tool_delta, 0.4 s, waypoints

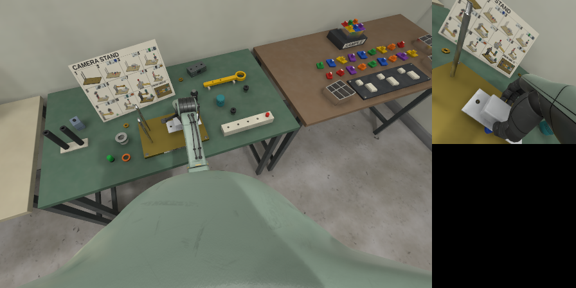R -166 801 587, 0 100 1, -33 -1 94, 45, tips 20 23 148, 30 87 150, 8 87 149, -13 51 67. Base. Camera 882, 0 87 49, 100 0 0

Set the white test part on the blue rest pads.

R500500510500500500485t501518496i499491498m500491497r500500500
